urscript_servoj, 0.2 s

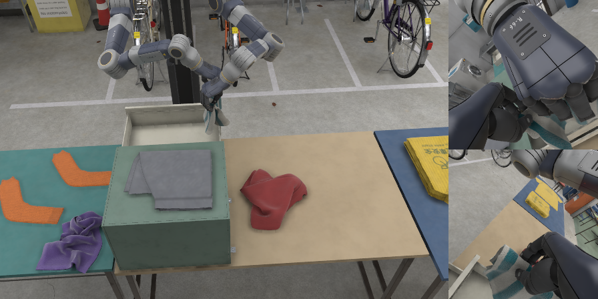R joints 2 69 -64 81 76 -75 -20, 426 146 1220, 0 0 -100, 0 100 0, 4, tips 16 41 122, 20 61 126, 3 59 125, -13 54 122, -28 54 109. L joints 36 69 -60 73 93 -92 -59, 527 142 1220, 0 0 -100, 1 100 0, 0, tips 22 -47 121, 23 -63 126, 4 -54 124, -13 -52 121, -28 -55 109. Torso joints 813. Base. Camera 1725 131 2181, -70 3 -71, 6 100 -2
servoj([0.0332, 1.2028, -1.1250, 1.4147, 1.3265, -1.3073, -0.3427]) # right
rq_move(244) # right
set_thumb([0.016, 0.041, 0.122]) # right
set_index([0.020, 0.061, 0.126]) # right
set_middle([0.003, 0.059, 0.125]) # right
set_ring([-0.013, 0.054, 0.122]) # right
set_little([-0.028, 0.054, 0.109]) # right
servoj([0.6357, 1.2120, -1.0548, 1.2661, 1.6209, -1.5985, -1.0262]) # left
rq_move(255) # left
set_thumb([0.022, -0.047, 0.121]) # left
set_index([0.023, -0.063, 0.126]) # left
set_middle([0.004, -0.054, 0.124]) # left
set_ring([-0.013, -0.052, 0.121]) # left
set_little([-0.028, -0.055, 0.109]) # left
set_torso([0.813])
set_base([0.000, 0.000, 0.0000])

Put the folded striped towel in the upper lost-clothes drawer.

servoj([0.1067, 1.1649, -1.1384, 1.4691, 1.3253, -1.3192, -0.3683]) # right
rq_move(255) # right
set_thumb([0.022, 0.078, 0.100]) # right
set_index([0.019, 0.034, 0.114]) # right
set_middle([0.004, 0.046, 0.119]) # right
set_ring([-0.013, 0.052, 0.121]) # right
servoj([0.5938, 1.1914, -1.0692, 1.2742, 1.5944, -1.5558, -0.9967]) # left
set_thumb([0.022, -0.077, 0.101]) # left
set_index([0.020, -0.036, 0.114]) # left
set_middle([0.005, -0.045, 0.119]) # left
set_ring([-0.013, -0.053, 0.121]) # left
set_base([0.000, 0.000, -0.0003])
